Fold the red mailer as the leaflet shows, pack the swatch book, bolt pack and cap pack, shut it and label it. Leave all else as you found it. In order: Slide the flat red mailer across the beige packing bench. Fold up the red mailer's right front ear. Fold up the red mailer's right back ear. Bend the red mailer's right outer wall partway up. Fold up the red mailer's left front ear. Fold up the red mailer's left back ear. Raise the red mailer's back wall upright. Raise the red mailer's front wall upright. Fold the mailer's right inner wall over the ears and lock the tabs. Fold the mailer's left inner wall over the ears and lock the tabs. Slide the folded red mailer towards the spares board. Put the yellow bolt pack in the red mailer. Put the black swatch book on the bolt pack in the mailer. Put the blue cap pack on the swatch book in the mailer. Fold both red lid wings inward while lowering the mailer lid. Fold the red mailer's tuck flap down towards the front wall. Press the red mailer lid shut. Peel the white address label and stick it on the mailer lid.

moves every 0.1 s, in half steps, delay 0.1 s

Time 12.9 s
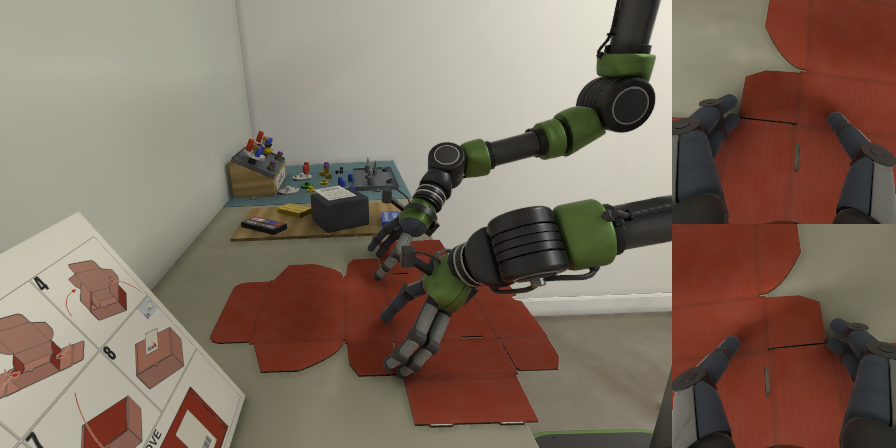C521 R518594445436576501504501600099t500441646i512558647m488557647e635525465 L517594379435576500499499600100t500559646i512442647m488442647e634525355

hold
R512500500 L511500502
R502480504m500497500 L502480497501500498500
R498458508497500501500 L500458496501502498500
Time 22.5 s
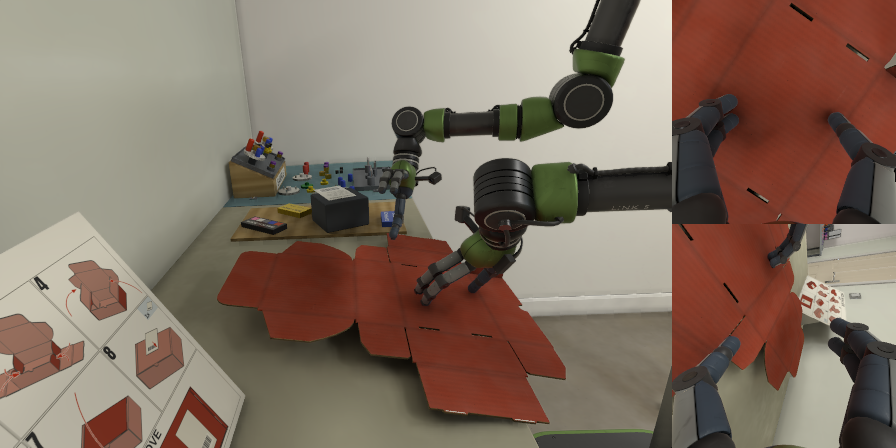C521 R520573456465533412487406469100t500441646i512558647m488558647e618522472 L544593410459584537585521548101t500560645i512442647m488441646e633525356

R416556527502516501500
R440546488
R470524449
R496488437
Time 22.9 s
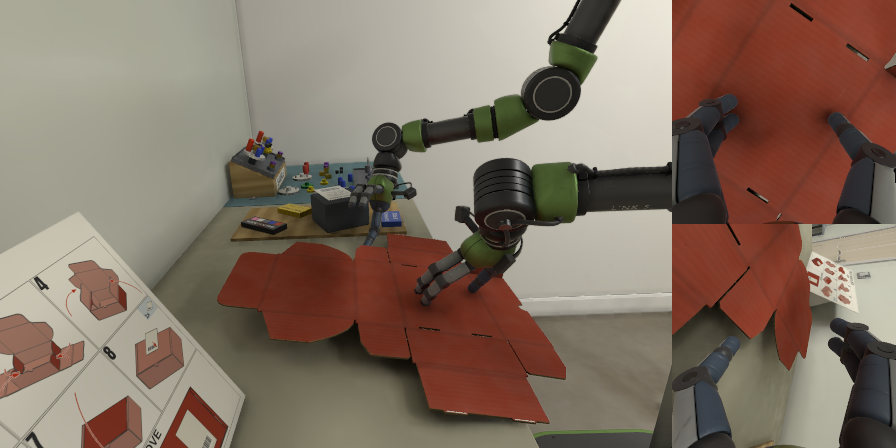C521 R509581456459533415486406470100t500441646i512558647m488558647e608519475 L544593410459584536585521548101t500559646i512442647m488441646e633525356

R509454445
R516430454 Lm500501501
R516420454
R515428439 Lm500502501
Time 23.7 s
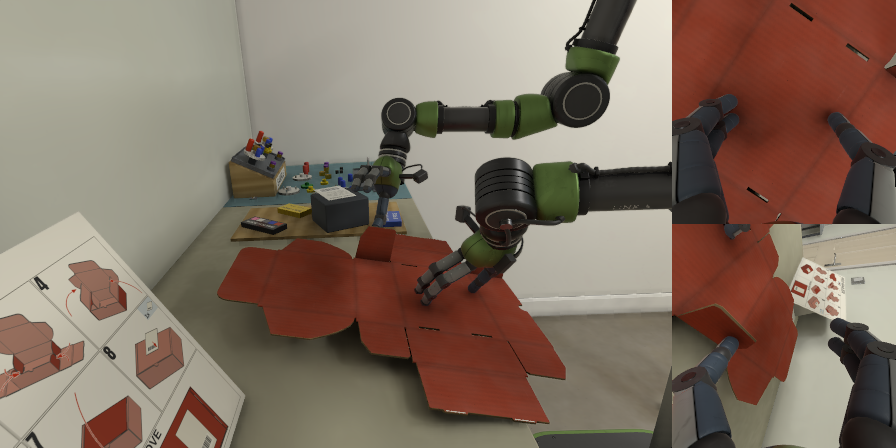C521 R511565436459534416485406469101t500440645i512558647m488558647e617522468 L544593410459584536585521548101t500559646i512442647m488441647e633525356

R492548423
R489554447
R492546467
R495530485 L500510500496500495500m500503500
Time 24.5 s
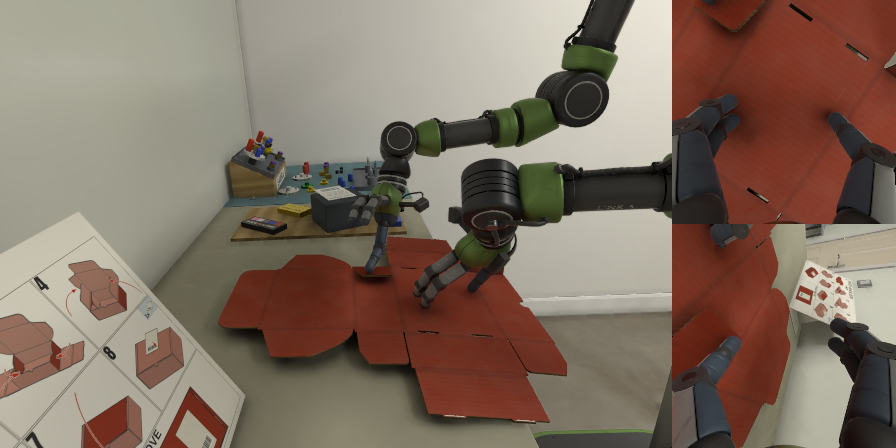C521 R509575423459534415485406470099t500442646i512558647m488558647e614522465 L544594410468587537587512548100t500559645i512442647m488443646e627525358

Rt500499500 L496514500497500482500
Rt500499500 L498512499496500486500t500497501
hold
Rt500499500
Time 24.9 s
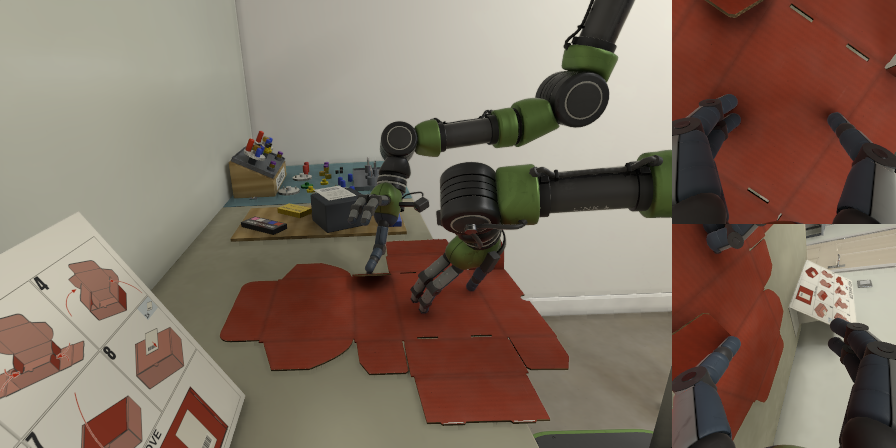C521 R509575423459534415485406470099t500441646i512558647m488558647e614522465 L543594410476590536588505548099t500558645i512442647m488443647e622524359

Lt500498501m500499500
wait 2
R510480503 Lt500499501
R520458510500496500500
R541436522500494500500
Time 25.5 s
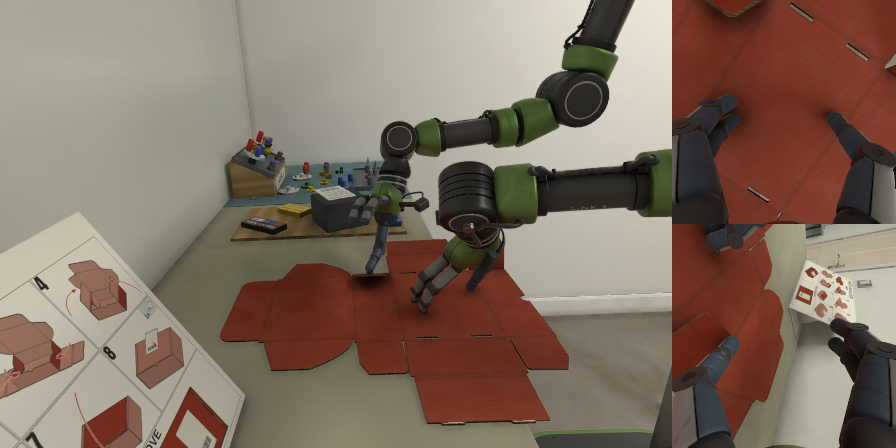C521 R510573423459534415485406470100t500441646i512558647m488558647e616522465 L543594410477590536588504547099t500558646i512442647m488443646e622524359

R558428535500490500500 Lt500499500m500498501
R580448554500490500500
R592474568500488500500
R600496578500488500500 Lm500497500
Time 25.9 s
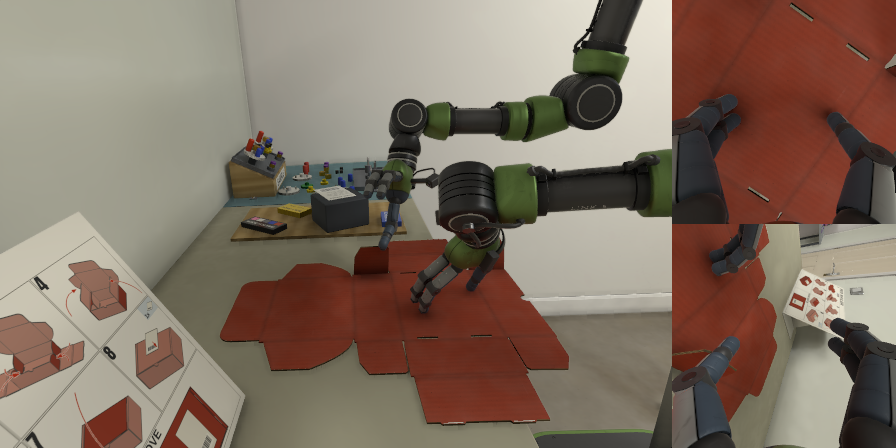C521 R520563430463534414486406468100t500441646i512558647m488558647e626524466 L543594410476590535588505547099t500558646i512442647m488443647e622524359

R601506581499488502500 Lt500501500
R603512582499490502500
R603518582500490500500
R602524579500490500500
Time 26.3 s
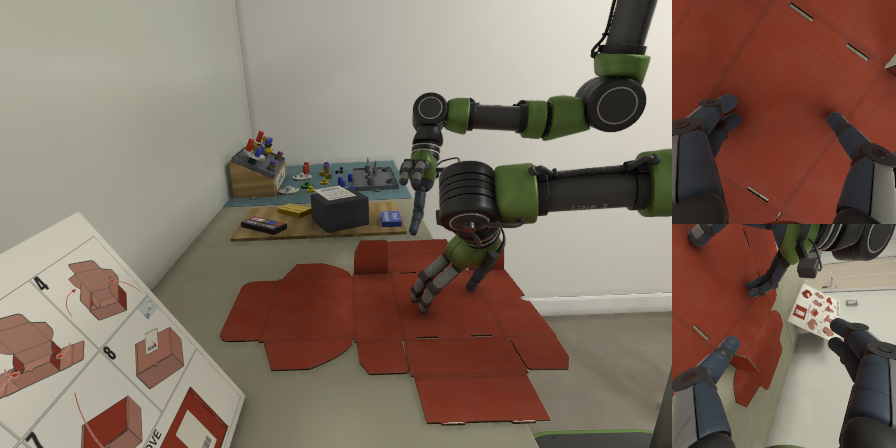C521 R537564443468534411489406468100t500441646i512558647m488558647e638525466 L543594410476590535588505548099t500558646i512442647m488443647e622524359

R600530578500490500500 Lm500496500
R600534578500488500500 Lt500501500
R598538577500488500500
R594550572501488498500 Lt500502500m500496499
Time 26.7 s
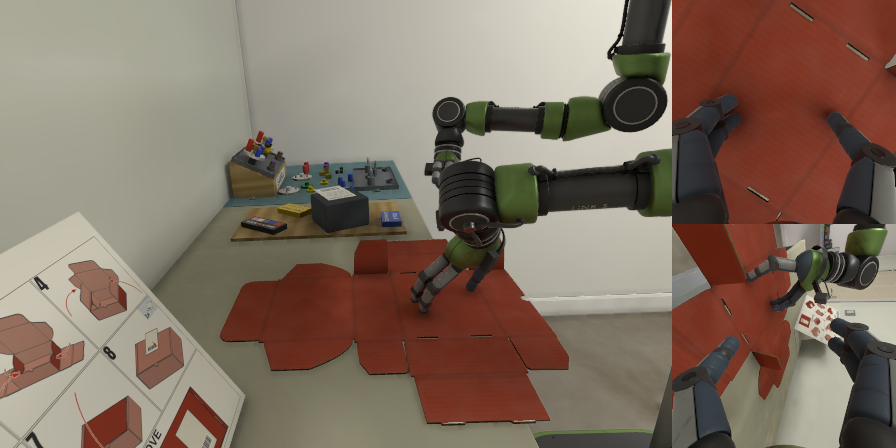C521 R554569457474534410491406467100t500441646i512558647m488558647e645525462 L543594410476590535588505548099t500558646i512442647m488443647e622524359

R582564565501488498500
R550588546501490498500 Lm500495499
R511600525500490500500
R456584507500492500500 Lm500497500
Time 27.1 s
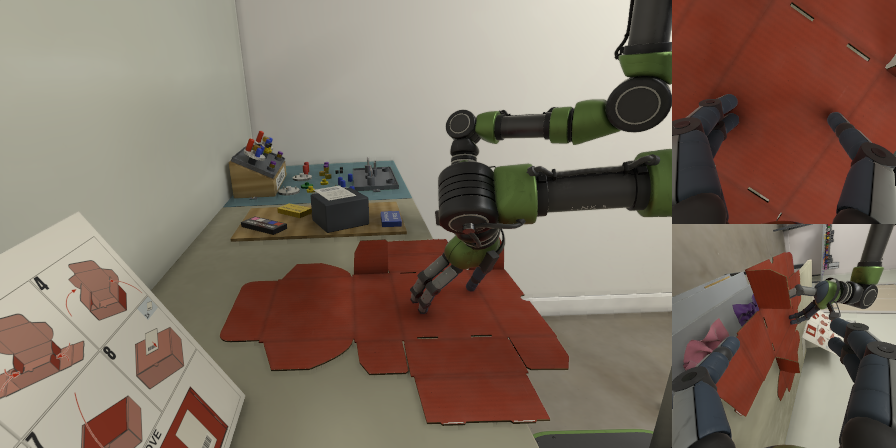C521 R566580467479534408493406467100t500441646i512558647m488558647e643525463 L543594410477590536588504548100t500559646i512442647m488441646e621524359

R420548497 Lt500502500
R426490496 Lm500498500
R456446495 Lm500499500
R486414492
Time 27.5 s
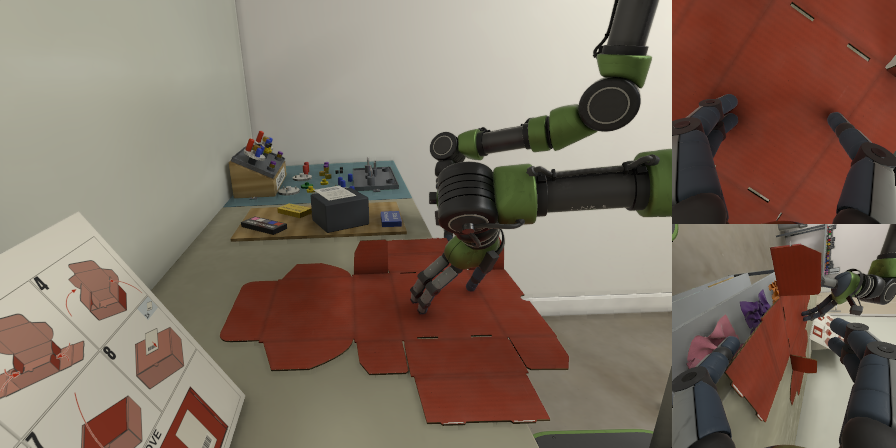C521 R557588467482533407494406467100t500441646i512558647m488558647e634525468 L543594410477591535588504548101t500559646i512442647m488441646e621524359

R500406481
R502406469t500501500
R501410459 Lm500499501
R501416447 Lm500500501
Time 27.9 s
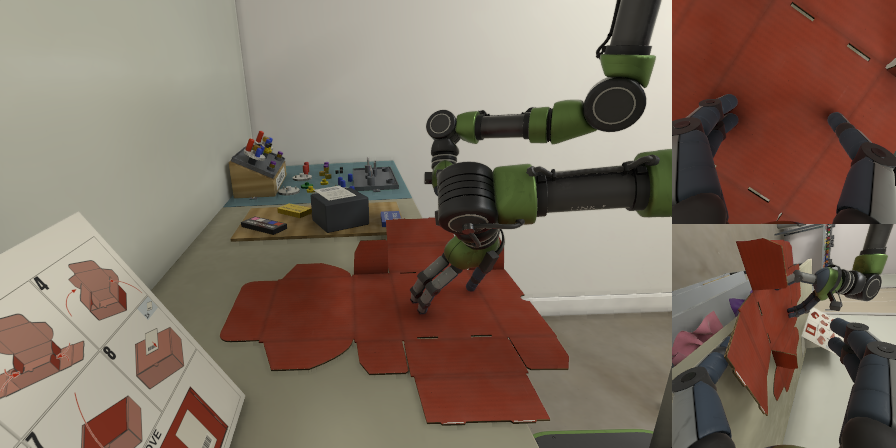C521 R555574464482534408493406466101t500439645i512558647m488558647e637525466 L543594410477590536588504548101t500559646i512442647m488441646e621524359

R500424437t500502500
R501434428
R500444421t500503500
R500456414 Lm500501500
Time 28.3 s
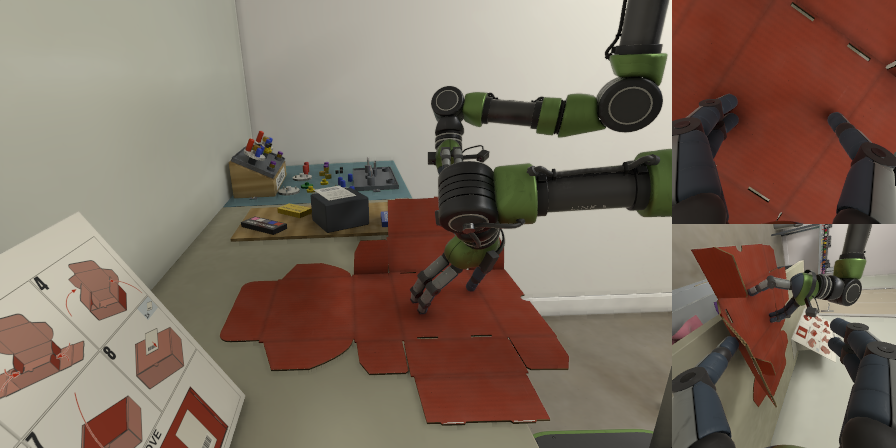C521 R555559453482535408493406466101t500440645i512558647m488558647e643525464 L543594410476591535588504548101t500559646i512442647m488441647e622524359

R501466408
R501478405t500502501
R502490406 Lt500502499
R501500419
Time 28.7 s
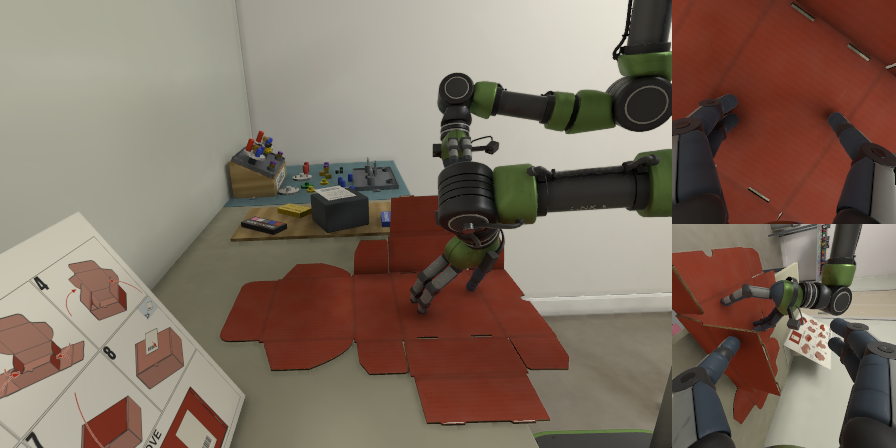C521 R555554438482534408493406466099t500441645i512558647m488558647e647525463 L543594410476591535588504548101t500559646i512442647m488441646e621524359

R502504438 Lm500501501
R502502478
R504498516 Lm500502501
R507496555
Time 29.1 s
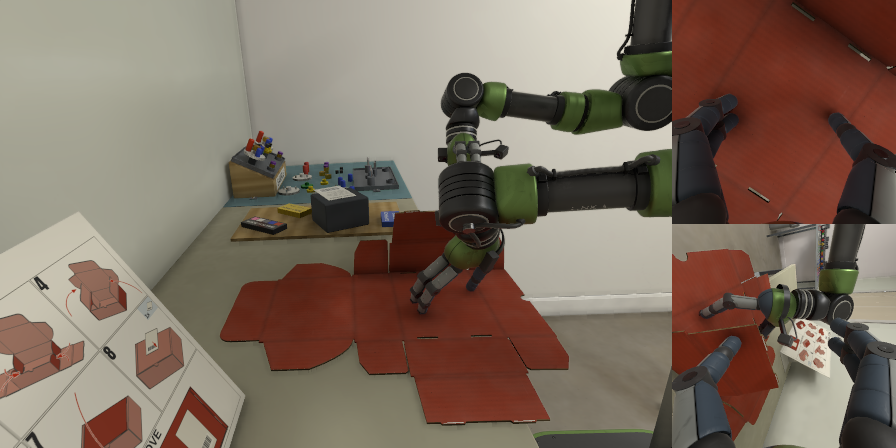C521 R554554429482534408494406466098t500442646i512558647m488558647e649525464 L543594410476590535588505548101t500559645i512442647m488441647e622524359

R509498580t500499500 Lt500501501
R510508592
R510518597 L504506500
R511532595 L504488500m500502500
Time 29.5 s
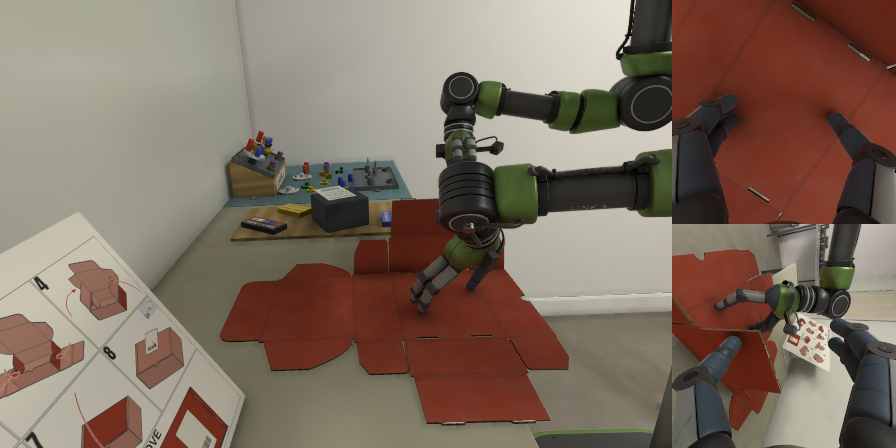C521 R556554440482534408494406467099t500442646i512558647m488558647e647525463 L543594410476590535588505548101t500559645i512442647m488441647e622524359

R518540587t500499499 L504466500
R546532567 L504444500m500502500
R573518541501502498500 L504434498501502503500t500499500m500500501
R566504507499512490500 L504442489505508512500m500499500
